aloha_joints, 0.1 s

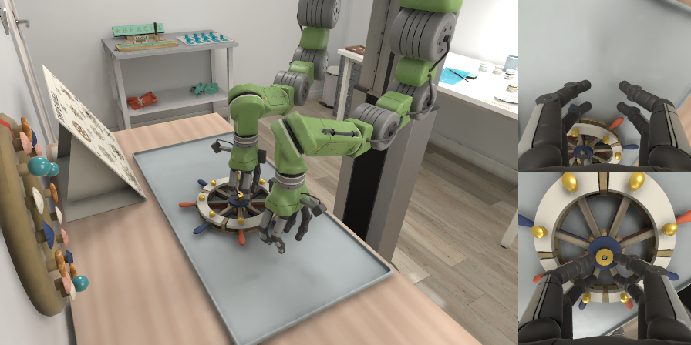R joints -35 13 54 41 128 137 -60, 500 93 60, 0 0 -100, -73 -68 0, 25, tips 18 -21 147, 18 20 146, -18 21 147, -18 -21 146. L joints 13 -9 76 43 125 142 -54, 512 301 72, 0 0 -100, 97 26 0, 40, tips 19 28 147, 18 -28 147, -18 -28 146, -18 28 146. Torso joints 666. Base. Camera 877 795 630, -43 -73 -54, -87 50 3
[0.235, -0.161, 1.328, 0.757, 2.176, 2.480, -0.944, 0.31, 0.019, 0.028, 0.147, 0.018, -0.028, 0.147, -0.018, -0.028, 0.146, -0.018, 0.028, 0.146, -0.607, 0.225, 0.940, 0.712, 2.236, 2.389, -1.049, 0.20, 0.018, -0.021, 0.147, 0.018, 0.020, 0.146, -0.018, 0.021, 0.147, -0.018, -0.021, 0.146, 0.666, 0.000, 0.000, 0.000]

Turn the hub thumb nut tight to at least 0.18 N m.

[0.235, -0.161, 1.328, 0.757, 2.176, 2.479, -0.944, 0.32, 0.018, 0.028, 0.147, 0.018, -0.028, 0.147, -0.018, -0.028, 0.147, -0.018, 0.028, 0.147, -0.600, 0.163, 1.046, 0.647, 2.263, 2.351, -1.526, 0.20, 0.018, -0.021, 0.147, 0.018, 0.020, 0.146, -0.018, 0.021, 0.147, -0.018, -0.020, 0.147, 0.666, 0.000, 0.000, 0.000]
